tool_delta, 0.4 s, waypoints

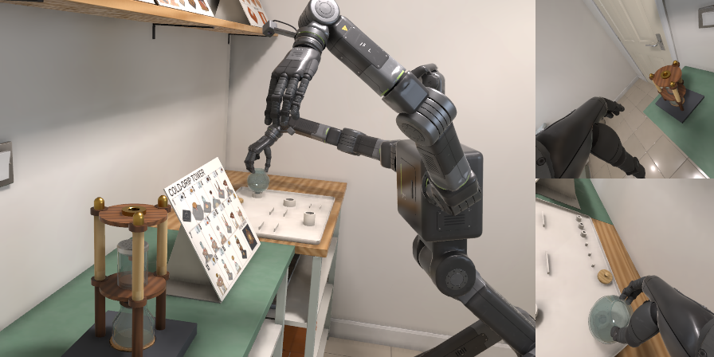R -8 479 2172, -1 100 0, -87 -1 -49, 47, tips 15 12 124, 24 74 125, 7 75 125, -10 41 57, -22 41 52. L 40 130 1082, 0 100 0, 44 0 90, 96, tips 15 12 123, 21 -106 124, 4 -106 125, -13 -107 122, -28 -104 102. Base. Camera 597, 1 23 97, 100 -6 0

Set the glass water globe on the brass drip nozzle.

R526518432500499501485t501519498i499491499m500491497r499502498l500501498 L499500500500500500500 B500500500
